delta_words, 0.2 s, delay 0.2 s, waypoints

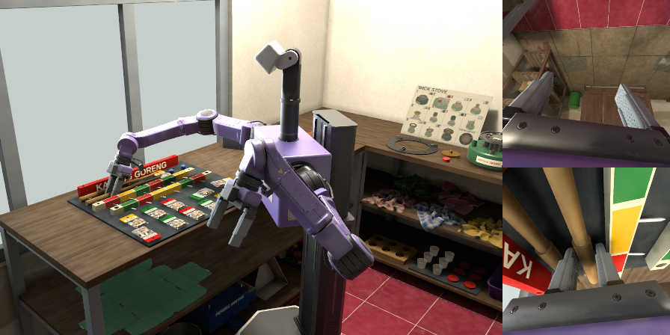R -546 827 1767, -31 88 -36, 76 0 -66, 30. L -58 588 1043, -41 87 -28, 56 0 -83, 94. Base. Camera 1621, 1 37 93, 100 -1 0

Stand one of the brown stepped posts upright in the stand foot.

R down 3 tipright 1 close 30 L right 0 tipaway 0 B500500500
